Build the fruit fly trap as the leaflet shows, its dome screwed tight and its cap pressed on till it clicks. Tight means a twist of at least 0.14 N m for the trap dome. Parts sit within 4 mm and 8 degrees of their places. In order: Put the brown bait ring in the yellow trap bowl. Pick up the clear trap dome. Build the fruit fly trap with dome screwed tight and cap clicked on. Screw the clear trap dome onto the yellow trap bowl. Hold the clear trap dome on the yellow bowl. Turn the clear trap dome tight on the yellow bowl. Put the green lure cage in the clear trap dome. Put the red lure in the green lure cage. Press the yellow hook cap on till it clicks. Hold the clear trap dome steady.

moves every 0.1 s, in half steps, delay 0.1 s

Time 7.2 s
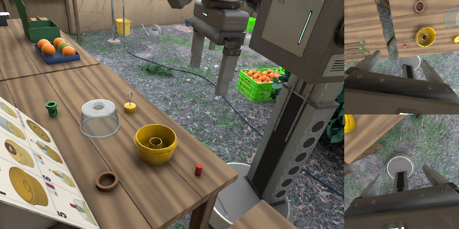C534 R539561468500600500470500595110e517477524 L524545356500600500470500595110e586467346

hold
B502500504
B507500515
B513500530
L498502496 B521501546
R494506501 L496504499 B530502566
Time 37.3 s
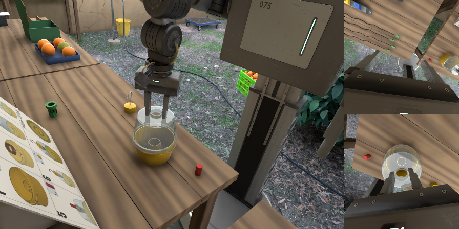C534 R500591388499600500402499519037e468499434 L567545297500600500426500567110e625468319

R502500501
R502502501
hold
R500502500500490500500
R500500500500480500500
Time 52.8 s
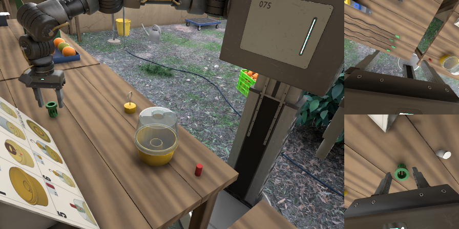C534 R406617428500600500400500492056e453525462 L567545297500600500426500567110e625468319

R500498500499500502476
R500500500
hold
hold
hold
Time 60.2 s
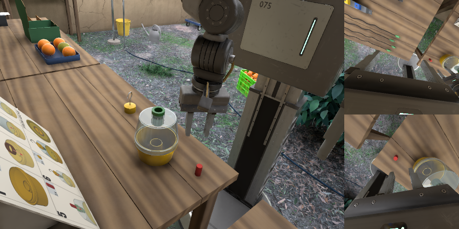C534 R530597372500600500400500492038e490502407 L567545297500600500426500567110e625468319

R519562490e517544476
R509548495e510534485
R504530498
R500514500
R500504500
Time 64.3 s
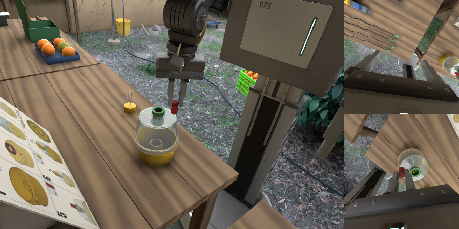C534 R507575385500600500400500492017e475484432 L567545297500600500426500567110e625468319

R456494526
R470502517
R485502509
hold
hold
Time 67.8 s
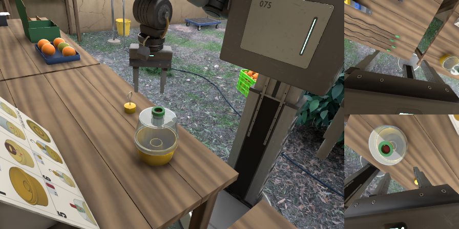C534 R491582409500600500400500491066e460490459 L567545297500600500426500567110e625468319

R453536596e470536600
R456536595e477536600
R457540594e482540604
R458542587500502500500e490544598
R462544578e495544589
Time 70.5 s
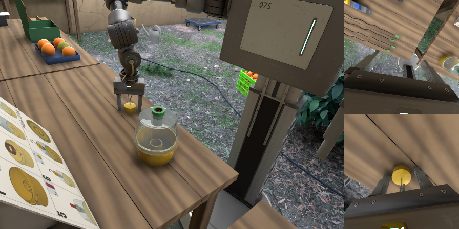C534 R473626446500600500400500492066e452525493 L567545297500600500426500567110e625468319

hold
hold
hold
hold
hold
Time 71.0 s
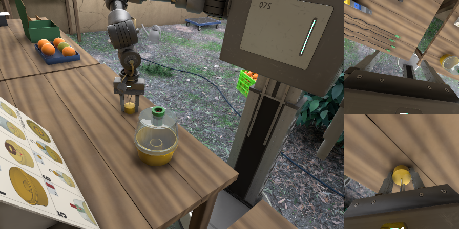C534 R473626446500600500400500492043e452525493 L567545297500600500426500567110e625468319

hold
R501484498500500500490
R503468497
R505448494
R506434489
R512418479e501446486
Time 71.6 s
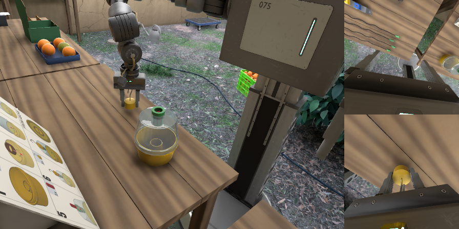C534 R474615444500600499400500492042e453520494 L567545297500600500426500567110e625468319

R518410466
R525410451
R531418437
R537430427
R541440418e514446403
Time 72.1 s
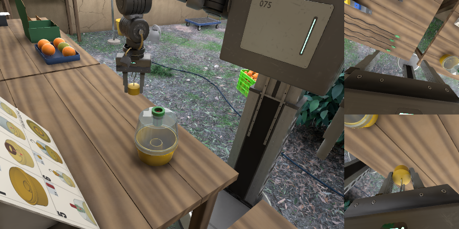C534 R480596432500600500400500492042e453505481 L567545297500600500426500567110e625467319

R545448410e520450397
R546454406e525452399
R549458403
R549460403
R546468406
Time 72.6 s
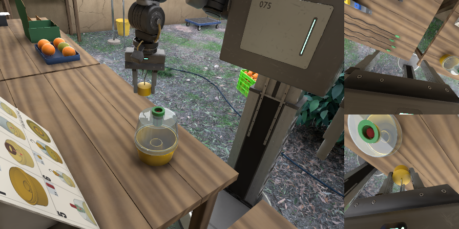C534 R493583406500600500400500492042e460494455 L567545297500600500426500567110e625468319

R544476412
R538486425
R529492439
R521498455
R514502470
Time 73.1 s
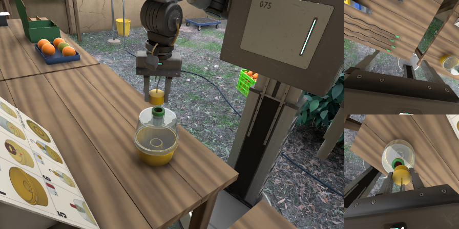C534 R501581389500600500400500492042e468491438 L567545297500600500426500567110e625468319

R509504486
hold
hold
hold
hold
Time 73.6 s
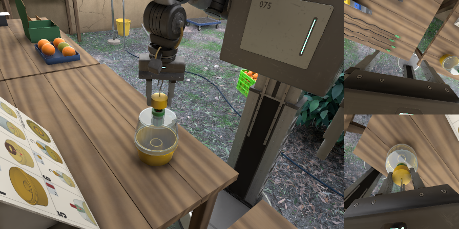C534 R501581388500600500400500492044e469492436 L567545297500600500426500567110e625468319

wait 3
R500510500e500502497
R499522502e499508494
R499528502
R500528500
R500526500
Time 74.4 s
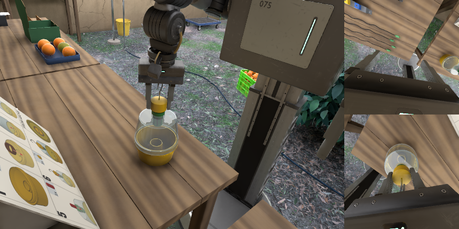C534 R501586388500600500400500492044e469494435 L567545297500600500426500567110e625468319

R500522500
R500514500
hold
hold
hold
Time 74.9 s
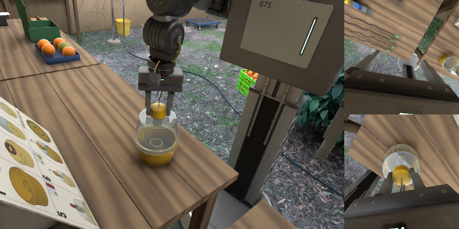C534 R501589388500600500400500492044e468497434 L567545297500600500426500567110e625468319

R500506500
R500512500
R500520500
R500522500
R500530500
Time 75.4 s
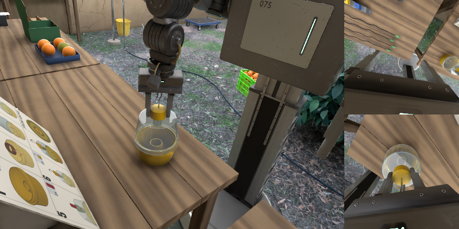C534 R501591388499600500400499492044e468498434 L567545297500600500426500567110e625467319

R499534502
R499532502501500498500
R499530502
R499520502
R499508502
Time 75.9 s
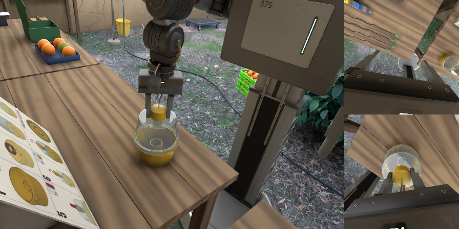C534 R501591388500600499400500492044e468499434 L567545297500600500426500567110e625468319

R499496502
R499486502
R500484503
R502488501
hold
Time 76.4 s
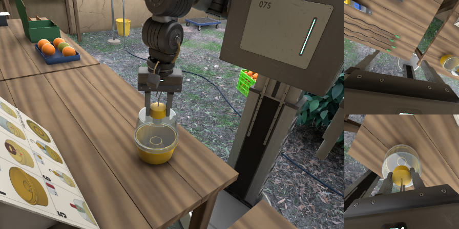C534 R501589388500600500400500492044e468497434 L567545297500600500426500567110e625468319

hold
hold
hold
hold
R502504501
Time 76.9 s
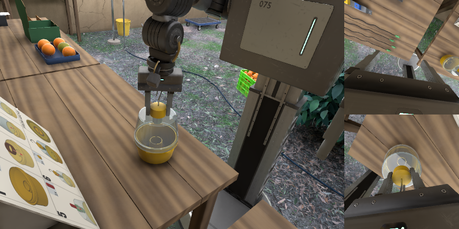C534 R501589388500600500400500492044e468497434 L567545297500600500426500567110e625468319

R500508500
R500512500
R500510500500500500522
hold
hold
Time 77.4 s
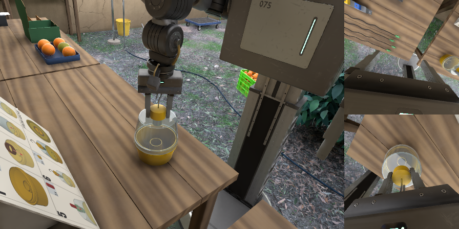C534 R501591388500600500400500492056e468499434 L567545297500600500426500567110e625468319

hold
hold
hold
R498500499
R500484500
R500464500e506468508
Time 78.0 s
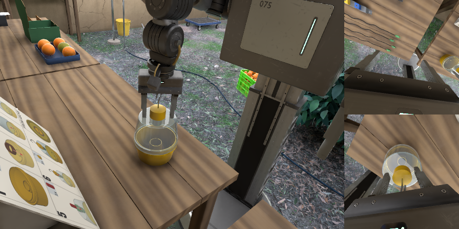C534 R501591388500600500400500492066e468498434 L567545297500600500426500567110e625468319

R500432500e512442517
R502406501e524414525
R505394509e526408534
R511400522e521422541
R524430550e506450546
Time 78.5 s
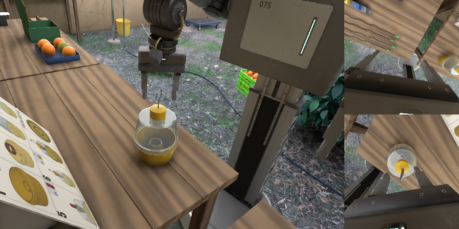C534 R502571389500600500400500492066e473480441 L567545297500600500426500567110e625468319

R534460575e496468549
R534482572e494480542
R527492553
R514498527
hold
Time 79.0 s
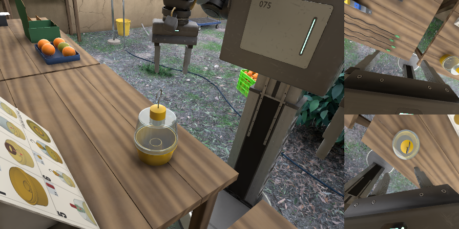C534 R509563404500600499400500492066e472474450 L567545297500600500426500567110e625468319

hold
hold
hold
hold
hold
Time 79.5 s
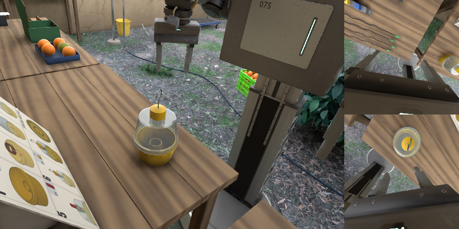C534 R509563404500600500400500492066e472474450 L567545297500600500426500567110e625468319

hold
hold
hold
hold
hold
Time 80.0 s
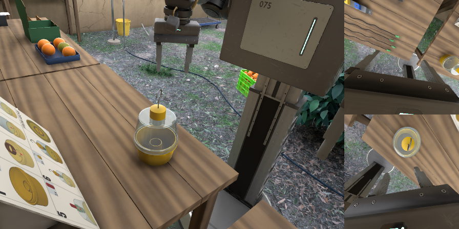C534 R509563404500600500400500492066e472474450 L567545297500600500426500567110e625468319

hold
hold
hold
hold
hold
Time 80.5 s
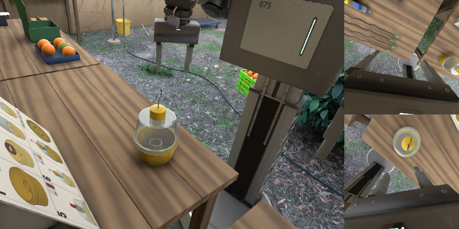C534 R509563404500600500400500492066e472474450 L567545297500600500426500567110e625468319

done
